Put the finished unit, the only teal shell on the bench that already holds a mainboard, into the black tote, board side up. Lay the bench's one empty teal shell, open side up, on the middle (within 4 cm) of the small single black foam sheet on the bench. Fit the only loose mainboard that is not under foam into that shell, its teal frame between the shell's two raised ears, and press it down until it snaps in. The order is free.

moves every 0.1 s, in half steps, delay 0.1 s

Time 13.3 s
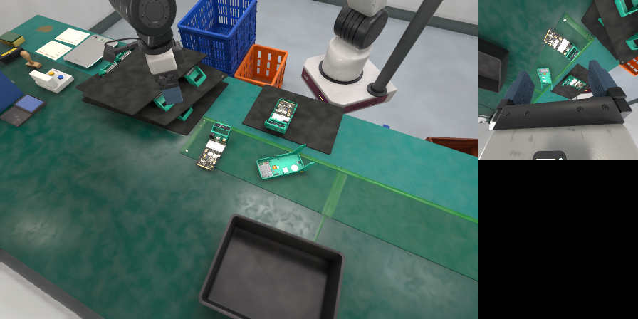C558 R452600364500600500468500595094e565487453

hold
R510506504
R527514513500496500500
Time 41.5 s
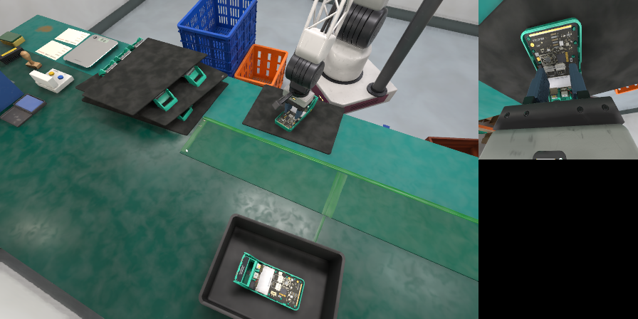C558 R546674406500600500427500568032e593485463

R498512500
R500512500
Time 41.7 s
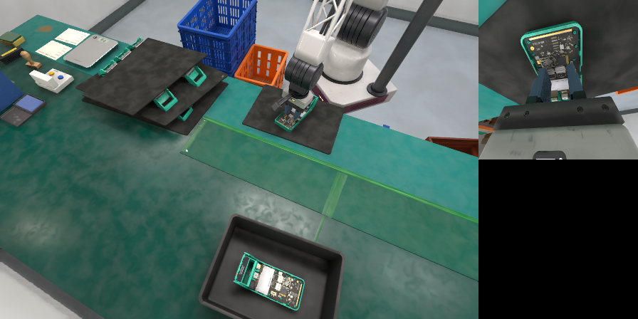C558 R546675406500600500427500568030e592486461

R500512500
R500512500
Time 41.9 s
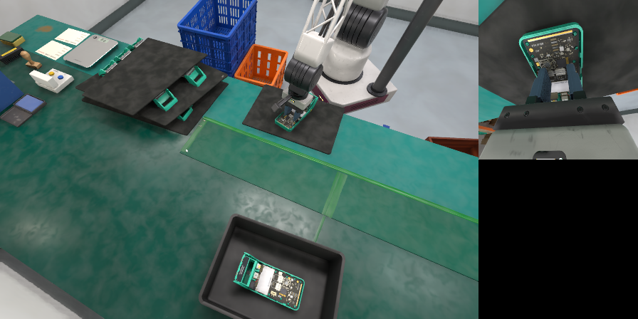C558 R546676406500600500427500568030e591486460

R500510500
R500512500
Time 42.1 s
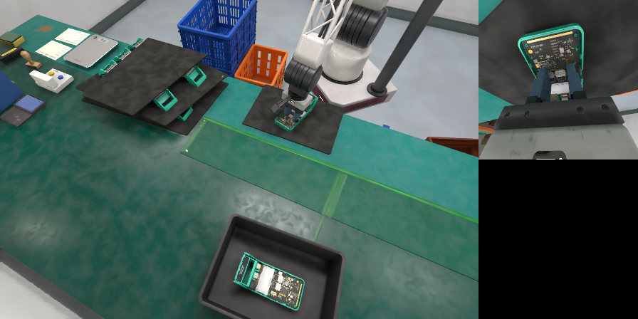C558 R546677406500600500427500568030e590487460

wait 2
R502496500
R502476500500500500540
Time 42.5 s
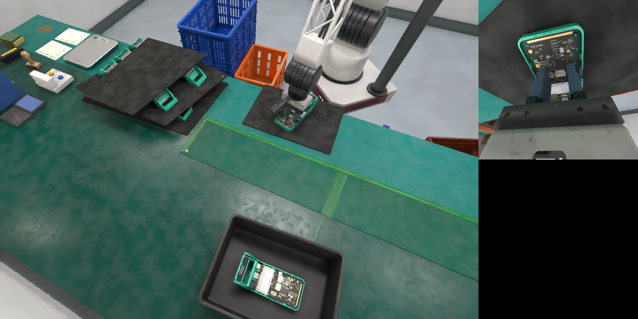C558 R546676406500600500427500568030e591486460

R500450500500500500540
R498430500500500500540
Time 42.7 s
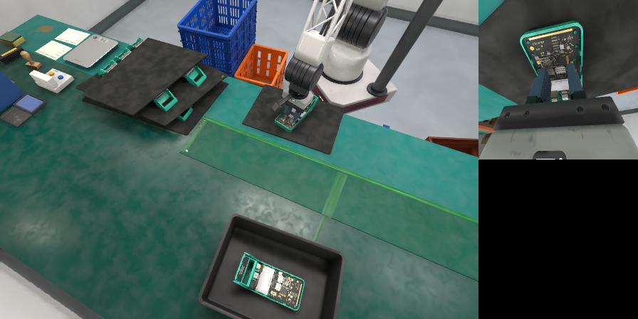C558 R546672406500600500427500568037e594484464

R500416500500500500540
R500408500500500500540
